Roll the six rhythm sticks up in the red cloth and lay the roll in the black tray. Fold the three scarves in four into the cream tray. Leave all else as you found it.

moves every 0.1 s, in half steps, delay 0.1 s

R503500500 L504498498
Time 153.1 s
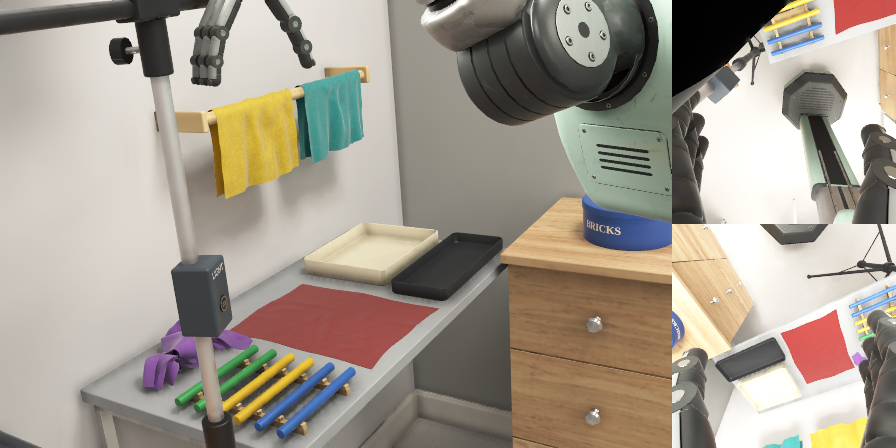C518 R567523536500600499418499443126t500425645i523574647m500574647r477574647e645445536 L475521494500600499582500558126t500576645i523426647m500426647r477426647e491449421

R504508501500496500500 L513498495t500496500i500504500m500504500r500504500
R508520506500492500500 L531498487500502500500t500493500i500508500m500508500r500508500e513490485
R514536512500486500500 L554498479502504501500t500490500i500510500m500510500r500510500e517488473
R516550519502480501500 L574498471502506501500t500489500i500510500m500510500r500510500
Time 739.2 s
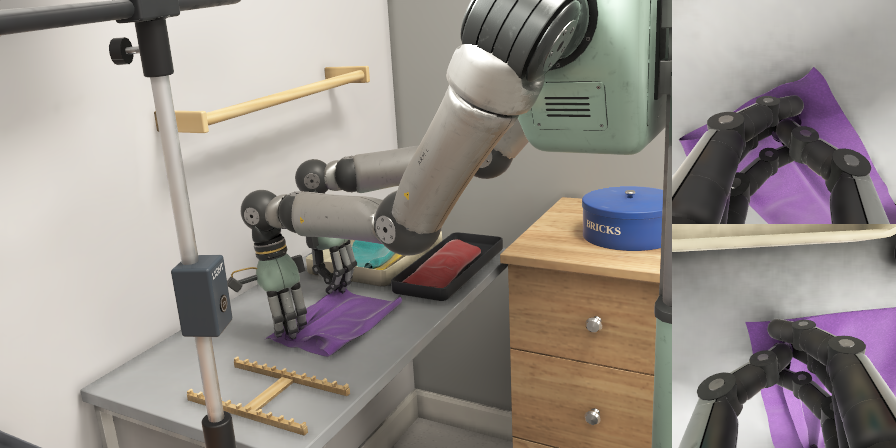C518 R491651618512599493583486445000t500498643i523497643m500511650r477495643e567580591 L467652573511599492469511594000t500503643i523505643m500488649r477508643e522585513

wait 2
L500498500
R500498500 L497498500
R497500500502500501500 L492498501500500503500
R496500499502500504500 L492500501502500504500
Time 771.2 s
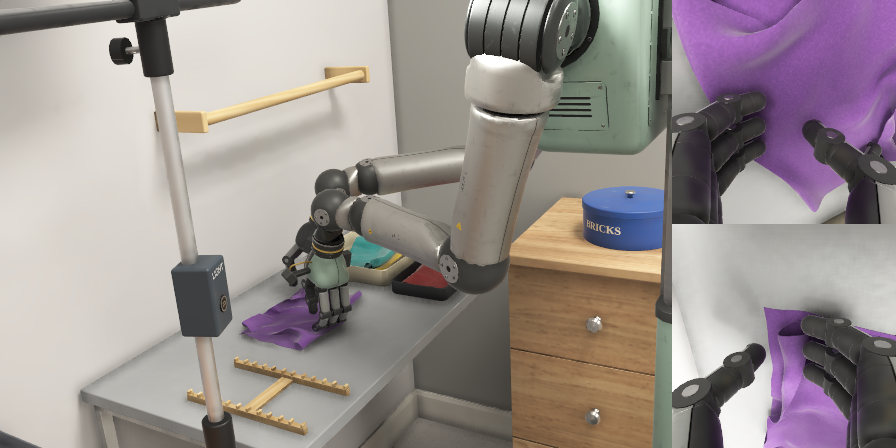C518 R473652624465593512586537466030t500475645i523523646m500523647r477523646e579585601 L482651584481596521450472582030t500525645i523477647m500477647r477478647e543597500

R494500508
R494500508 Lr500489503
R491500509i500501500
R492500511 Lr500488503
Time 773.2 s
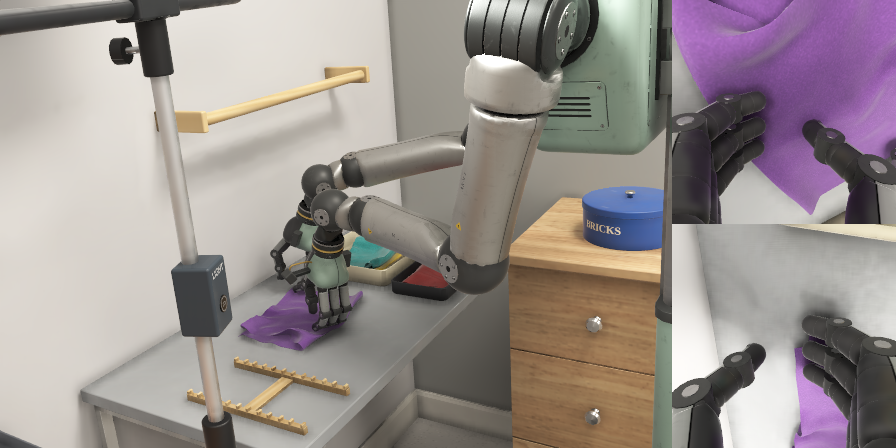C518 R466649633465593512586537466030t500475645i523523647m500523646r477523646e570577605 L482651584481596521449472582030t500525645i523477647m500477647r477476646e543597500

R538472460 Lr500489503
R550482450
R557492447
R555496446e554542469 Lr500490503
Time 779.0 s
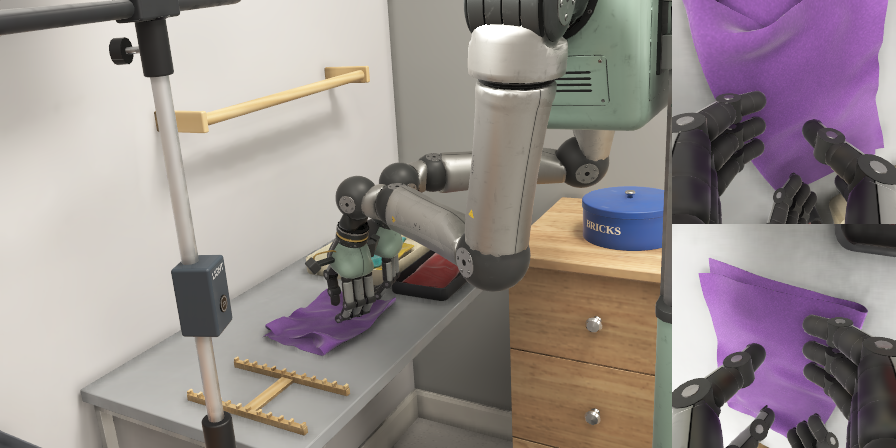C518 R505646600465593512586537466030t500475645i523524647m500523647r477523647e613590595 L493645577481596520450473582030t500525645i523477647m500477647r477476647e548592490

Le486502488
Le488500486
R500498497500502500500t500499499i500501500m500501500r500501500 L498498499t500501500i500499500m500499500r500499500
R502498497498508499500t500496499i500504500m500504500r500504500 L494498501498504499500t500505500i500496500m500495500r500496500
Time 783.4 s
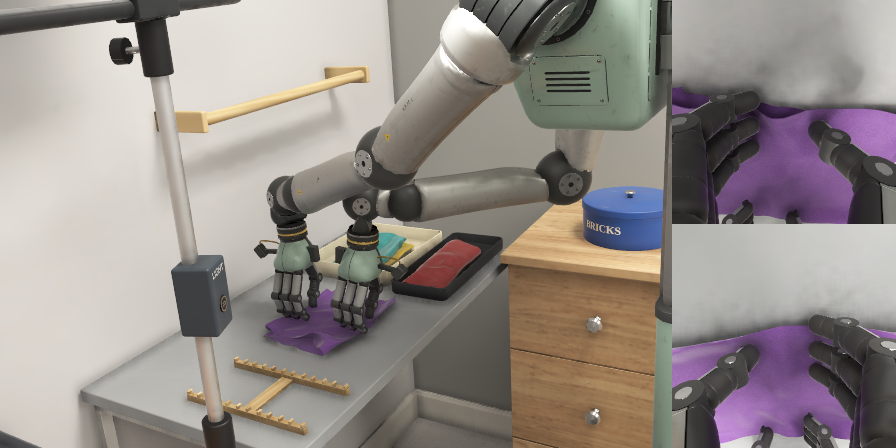C518 R502652577491600503445498417040t500471645i523528647m500528647r477528647e597590573 L473652597504600497555500584040t500530645i523472647m500472647r477472647e517563528

hold
hold
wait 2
L502496497
hold
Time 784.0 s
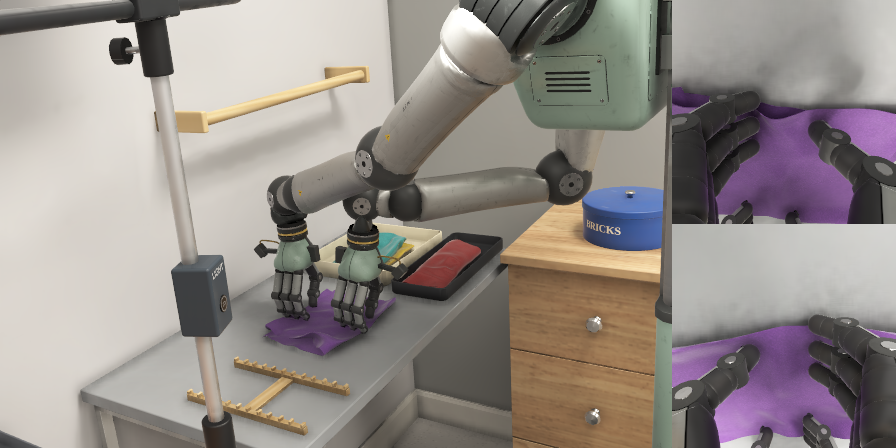C518 R502652577491600503445498417040t500471645i523528647m500528647r477528647e597590573 L473652598504600497555500584040t500530645i523472647m500472647r477472647e517563528

hold
hold
R501500498 L502500497
R501502498 L502502497
R501504498 L504502498
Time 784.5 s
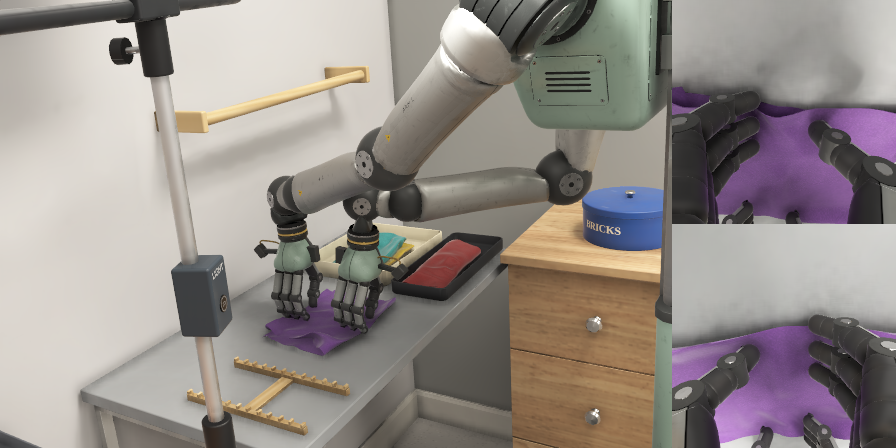C518 R502652577491600503445498417040t500471645i523528647m500528647r477528647e597590573 L473652597504600497555500584040t500530645i523472647m500472647r477472647e517563528

R501504498 L504502498
R500504500 L502504497
R500504500
R500504500
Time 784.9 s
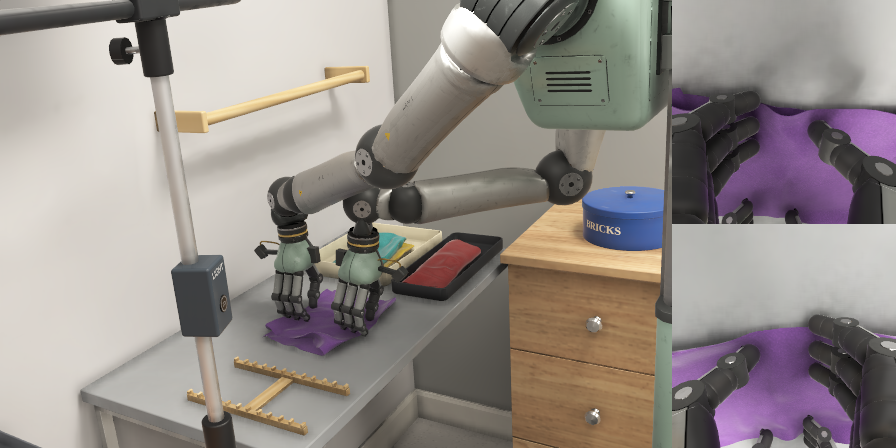C518 R502653577491600503445498417040t500471645i523528647m500528647r477528647e597590572 L473653597504600497555500583040t500529645i523472647m500472647r477472647e517563528

hold
Lt500501500
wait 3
Rt500503500i500497500m500497500r500496500 Lt500497500i500503500m500504500r500504500
Rt500504500i500495500m500495500r500495500 Lt500495500i500505500m500505500r500505500
Rr500495500 Lm500505500r500505500
Rt500504500i500495500m500495500r500495500 Lt500495500i500505500m500505500r500505500
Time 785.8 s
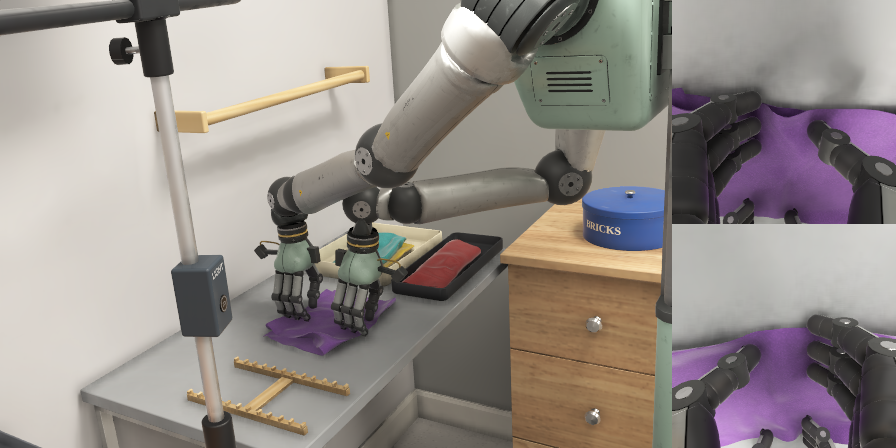C518 R502653577491600503445498417036t500472645i523526646m500526647r477525647e597590572 L473653597504600497555500584036t500528645i523474646m500474647r477475647e517562528

R503506500t500504500i500495500m500495500r500495500 L503504495t500495500i500505500m500505500r500505500
Rt500504500m500495500r500495500 Lm500505500r500505500
R503504500t500504500i500496500m500495500r500495500 Lt500496500i500505500m500505500r500505500
Rt500504500i500496500m500495500r500495500 Lt500496500i500504500m500505500r500505500
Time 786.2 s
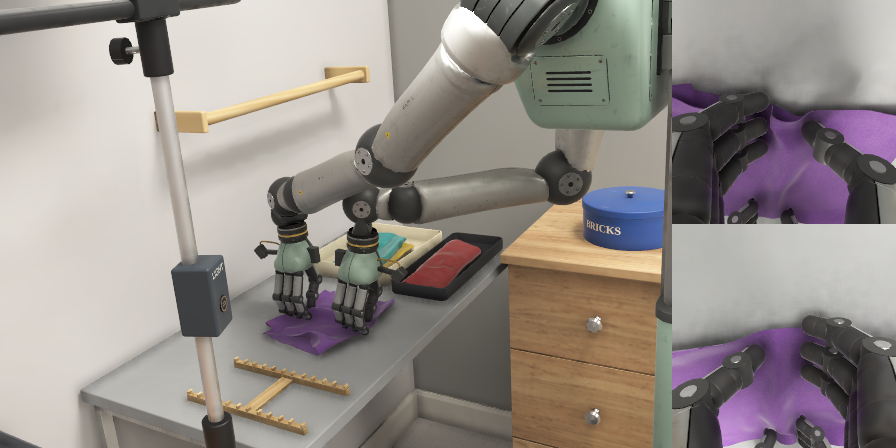C518 R502654577491600503445498417025t500476644i523522646m500519647r477519647e596590572 L473653598504600497555500583025t500523645i523480646m500480646r477481647e517562528

Rt500504500i500496500m500495500r500495500 L503506495t500496500i500504500m500505500r500505500
Rt500504500i500496500m500495500r500495500 Lt500496500i500504500m500504500r500505500
R503506500t500504500i500496500m500495500r500495500 L503504495t500496500i500504500m500504500r500506499
Rt500504501i500496501m500495500r500495500 Lt500496500i500504500m500504500r500506499
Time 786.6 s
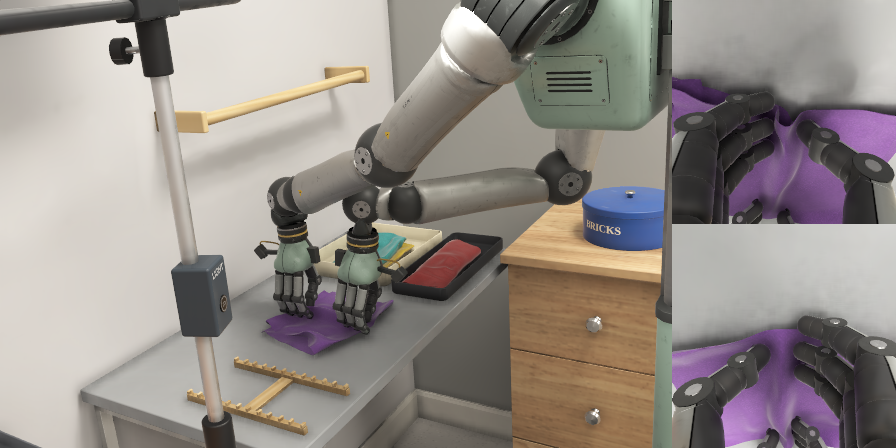C518 R502654577491600503445497417017t500480644i523519646m500514647r477514647e596590572 L473653598504600497555500583017t500519644i523484646m500485646r477486647e517562528

Rt500504501m500495500r500495500 Li500504500m500504500r500505500
R503506502t500504500i500496500m500495500r500495500 Lt500496500i500504500m500504500r500504500
Rt500505500i500495500m500495500r500495500 Li500504500m500504500r500504500
R503506502t500505500i500494500m500495500r500495500 Lt500497500i500504500m500504500r500505500
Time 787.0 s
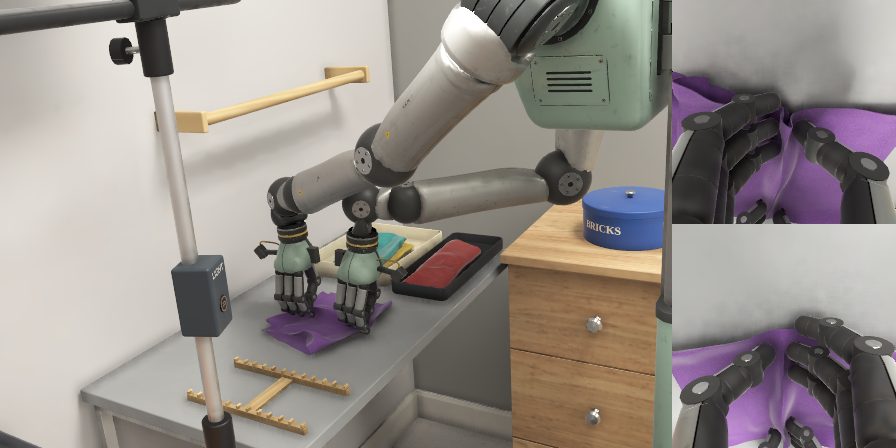C518 R502653577491600503445497417007t500484645i523517647m500509647r477508647e596590572 L473653598504600497555500584009t500515644i523489646m500489646r477492646e517562528

Rt500505500m500494500r500494500 L505506496t500497500i500504500m500504500
Rt500505500i500495500m500493499r500494500 Lt500497500i500504500m500504500r500505500
Rt500505500i500495500m500494499 L503504495t500497501i500504501m500504501r500504500
Rt500506500i500495500 Lt500497501i500504501m500504501
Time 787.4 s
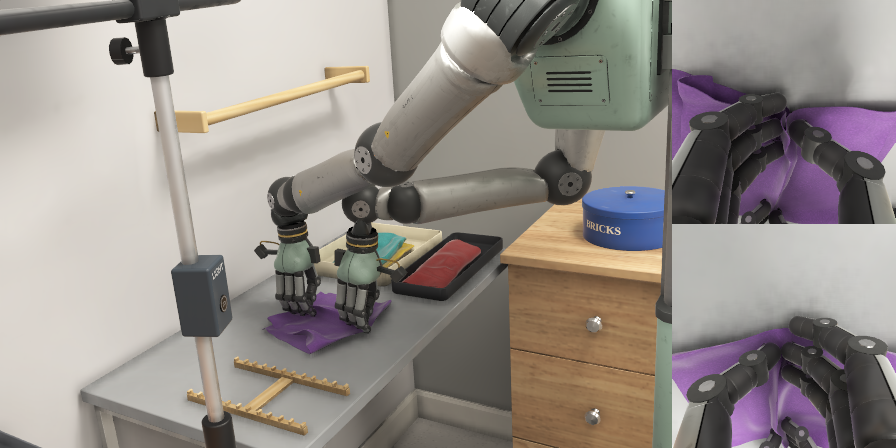C518 R502653577491600503445497417000t500488645i523513647m500505648r477502647e596590572 L473653598504600497555500584003t500513644i523493646m500492646r477496647e517562529

Rt500502499i500495500m500497499 Lt500496500i500505500m500505500
Ri500495500 Lt500499499i500503499m500502499
R504506501i500495500 Lt500493497i500503498m500505498r500505498
Ri500495500 Lt500487494i500505497m500508496r500508496
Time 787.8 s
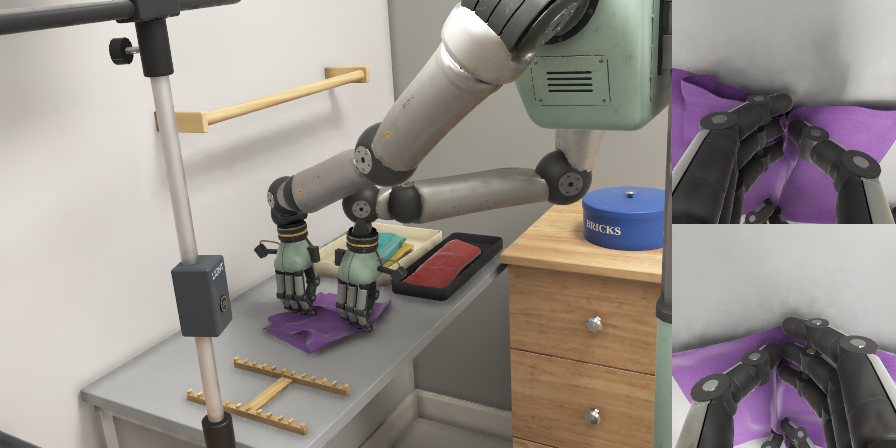C518 R502653577491600503445497417000t500490646i523507647m500505648r477500647e596590572 L473653598504600497555500583001t500512645i523498647m500494648r477498647e517562529

Ri500495500 Lt500484493i500506497m500510496r500510496
Ri500501500 Lt500484493
Rt500507497i500499499m500494497r500497498 L505504493
Rt500512495i500496498m500491496r500494497 Lr500507496
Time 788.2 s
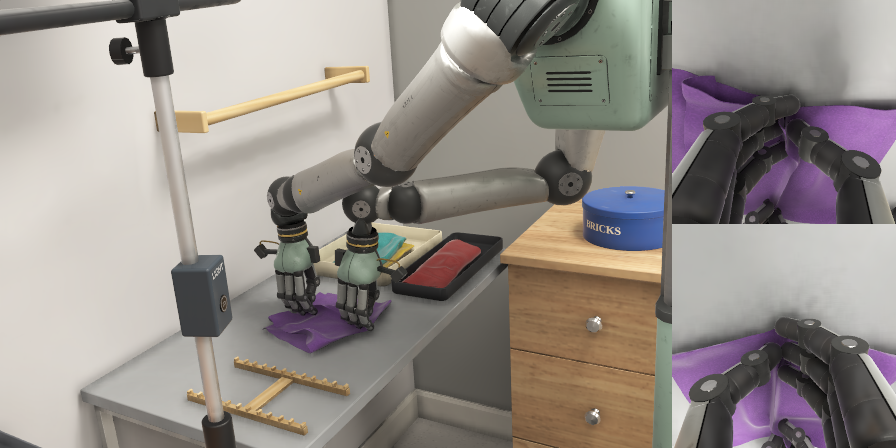C518 R502653577491600503445497417000t500490645i523502646m500504648r477500647e596590572 L473653598504600497555500583000t500511645i523503644m500493647r477501646e517562529

Rt500516493i500494497m500489495r500492496
Rt500514493r500494497
R503506500 L503506495
R503506500t500512494
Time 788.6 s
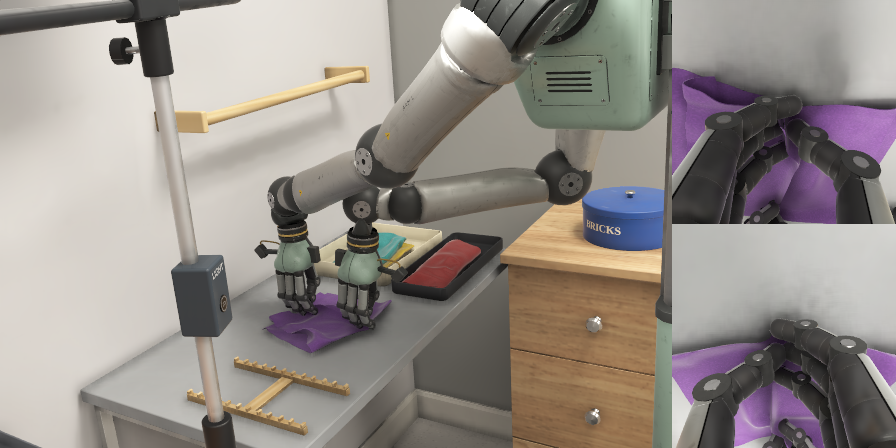C518 R502654577491600503445497417000t500494644i523498643m500505648r477494644e597590572 L473653598504600497555500583000t500511645i523504643m500493647r477501646e517562528

hold
hold
L503504495
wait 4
L502506494
R503504500
hold
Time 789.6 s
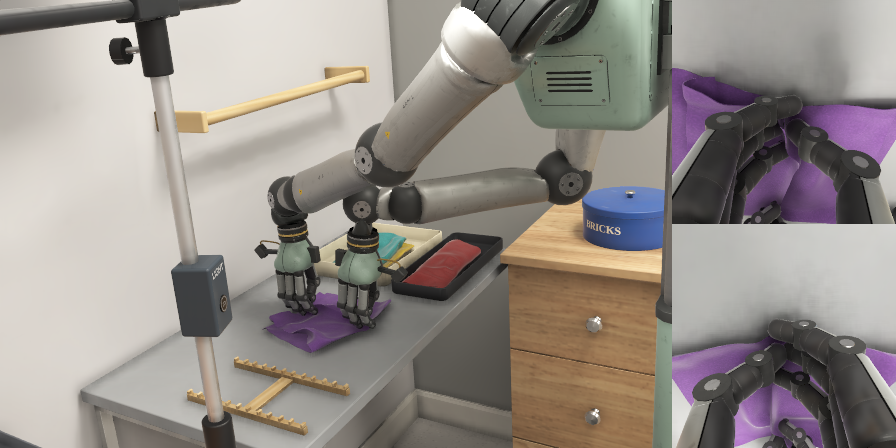C518 R502654577491600503445497417000t500494644i523497643m500506648r477494644e597590572 L473653598504600497555500583000t500511645i523504643m500493647r477501646e517562529

R503506500 L503504495
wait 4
L502506494
hold
hold
R501500498t500511494m500488495r500499499
R501498498500500497500t500503497i500508502m500496497r500508501
R500494500t500487501i500516503m500508500r500522504
R500488500498500499500t500480501i500529503m500521499r500533503
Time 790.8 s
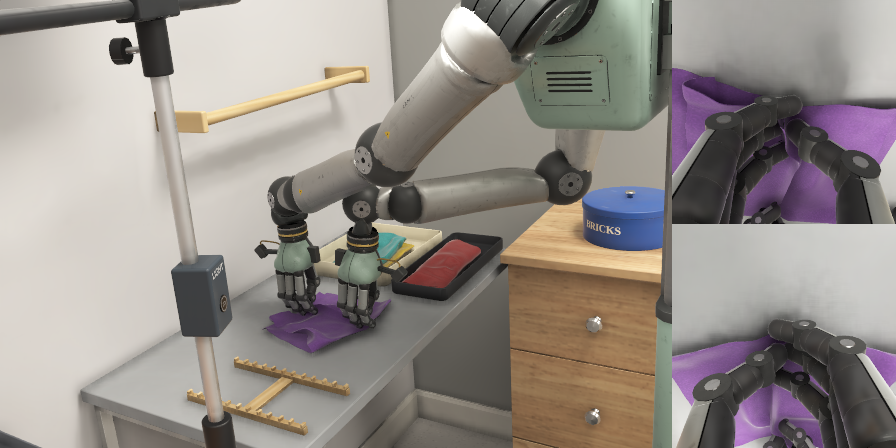C518 R502653577491600503445498417000t500494643i523499643m500506648r477494643e596590572 L473653598504600497555500583000t500511645i523504643m500493647r477501646e517562529

R499488502497500500500t500481502m500519500
R499490502496500499500t500483501i500517501m500515499
R499494502498500499500m500508499r500508500
hold
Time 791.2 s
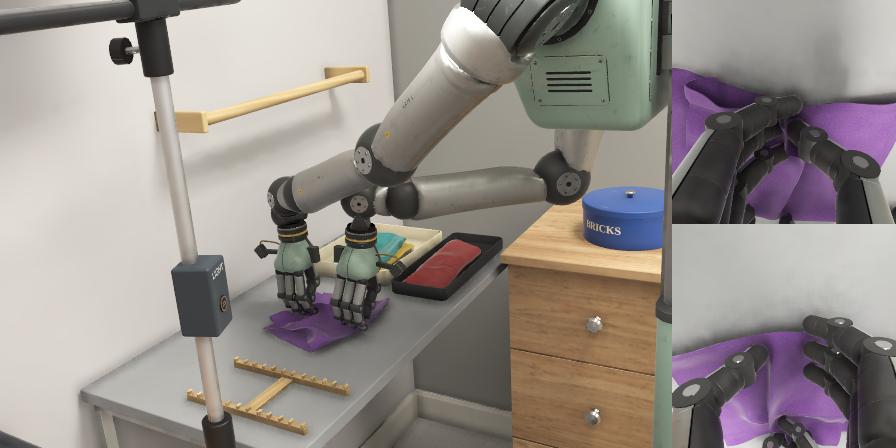C518 R502651578492600501445496417031t500476645i523525647m500525647r477525646e596590572 L473653598504600497555500583000t500511645i523504643m500493647r477503645e517562529

hold
hold
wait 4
R502500501
hold
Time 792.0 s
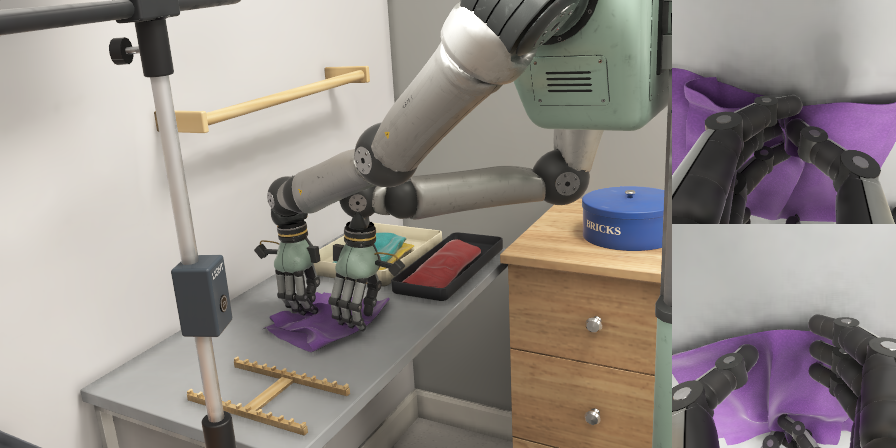C518 R501651578492600501445497417042t500469645i523528647m500529647r477528646e595590572 L473653598504600497555500583000t500511645i523504643m500493647r477503645e517562529

hold
hold
L505504493504500498500
L505504493505502496500
R500498497 L503502492509500494500
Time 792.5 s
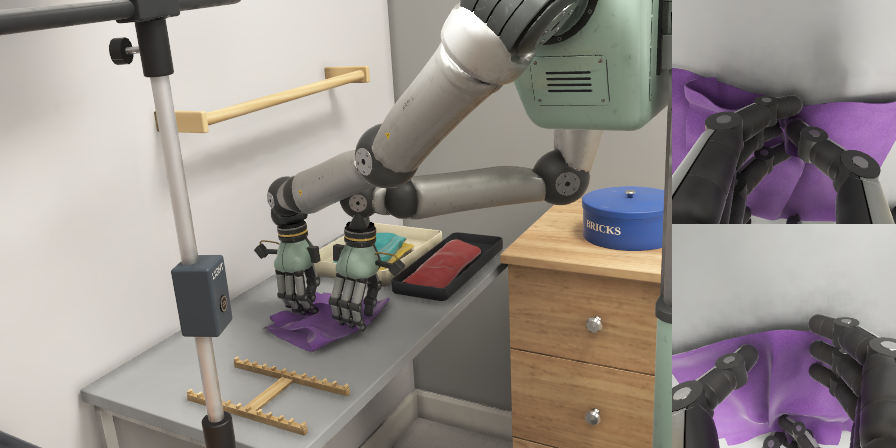C518 R502651578492600501445497417042t500469645i523528647m500529647r477528646e595590572 L473653598504600498555499583000t500511645i523504643m500493647r477503645e517563528

R500496497498500499500 L503502492512500494500
R498496499 L503500492512500494500
L502500494512500494500
R500498500500500497500 L502500494513500492500
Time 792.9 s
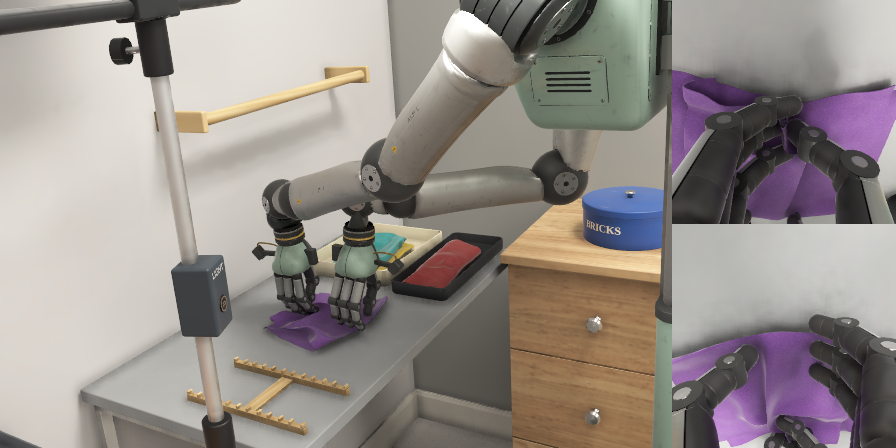C518 R501651578493600500445496417042t500469645i523528647m500529647r477528646e595590571 L473652597508599506555491583000t500510645i523504643m500492647r477505644e519568524

L502500494512500494500
L501500496507500497500
L502500497503500500500r500502499
hold
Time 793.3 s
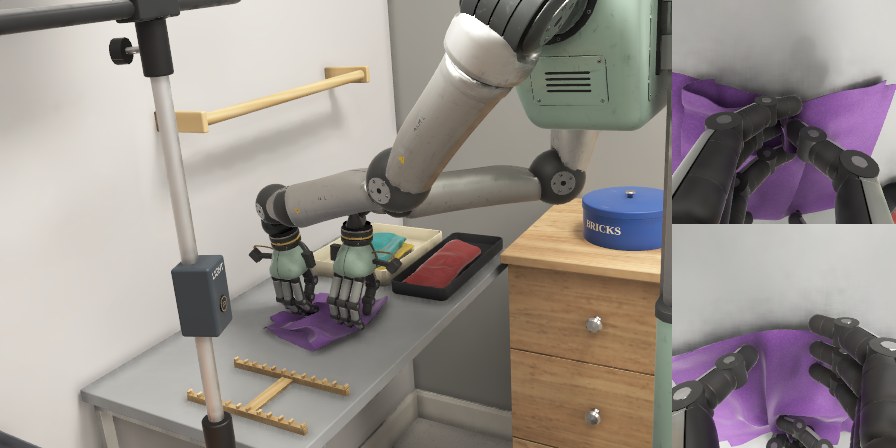C518 R501651578494600500445497417042t500469645i523528647m500529647r477528646e594589571 L473652597512598513555482582000t500510645i523504643m500492648r477505644e520570522

R501498498e496498509
Re494498513
R502500501
R500504500500500497500 L501500498504500498500
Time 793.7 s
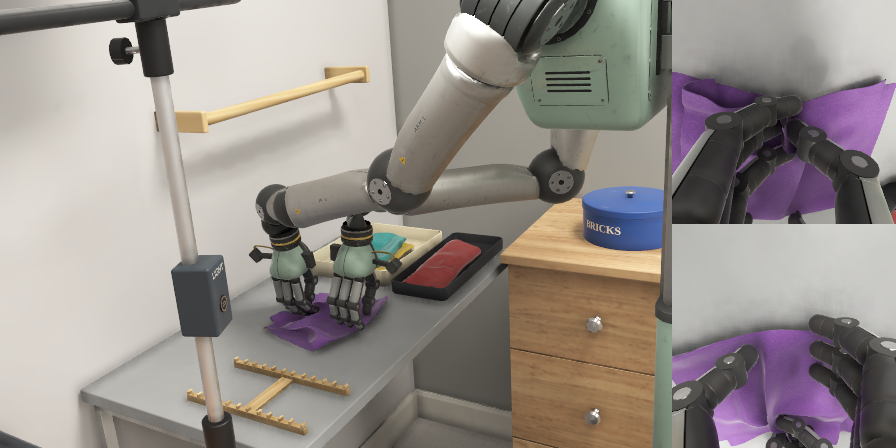C518 R501651578494600500445497417042t500469645i523528647m500529647r477528646e594589573 L473652597512598514555482582000t500510645i523504643m500492648r477505644e521571521

R500508500498500496500 L501500496507500497500
R498508499
R500506500
hold
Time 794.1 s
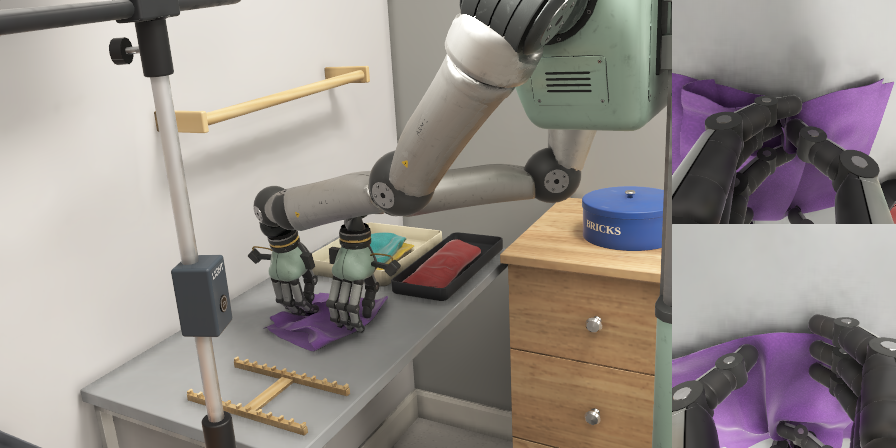C518 R501652578496600499445497417042t500469645i523528647m500529647r477528646e592589573 L473652597513598517555479581000t500510645i523504643m500492648r477505644e521572521

hold
hold
R501500498
R501502498
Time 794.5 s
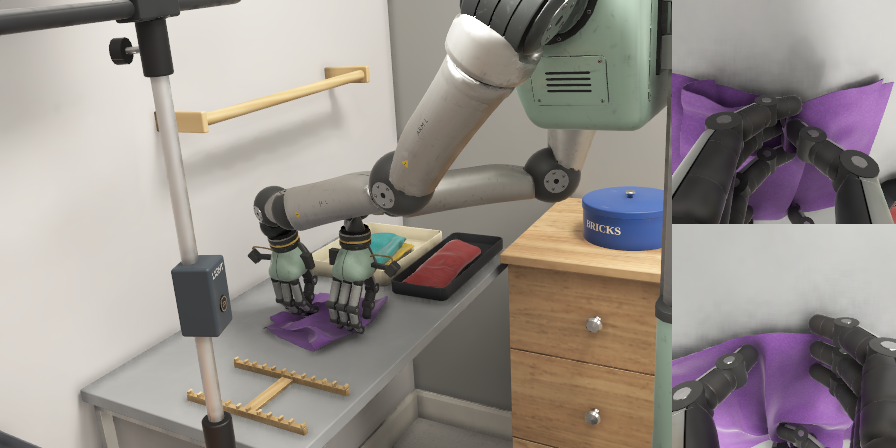C518 R501653578496600499445497417042t500469645i523528647m500529647r477528646e592589573 L473652597513598517555479581000t500510645i523504643m500492648r477506644e521572521

R501504498
R501506498
R501506498
hold
